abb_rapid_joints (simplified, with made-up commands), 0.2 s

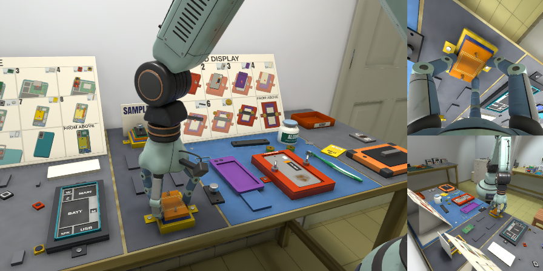R joints 7 24 115 3 32 -50, 420 -52 36, 1 1 -100, 76 65 1, 56, tips 0 -46 147, 26 16 147, -27 16 147. Torso joints 243. Camera 210 358 393, 28 -87 -41, -95 -32 4
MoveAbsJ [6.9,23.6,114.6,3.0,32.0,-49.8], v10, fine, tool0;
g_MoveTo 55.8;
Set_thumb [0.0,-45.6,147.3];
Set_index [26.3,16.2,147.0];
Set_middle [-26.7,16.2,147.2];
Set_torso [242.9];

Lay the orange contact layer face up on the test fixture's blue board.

MoveAbsJ [6.9,23.7,114.5,3.0,32.1,-49.8], v10, fine, tool0;
g_MoveTo 63.1;
Set_thumb [0.0,-52.5,147.3];
Set_index [29.3,18.2,147.0];
Set_middle [-29.7,18.2,147.2];
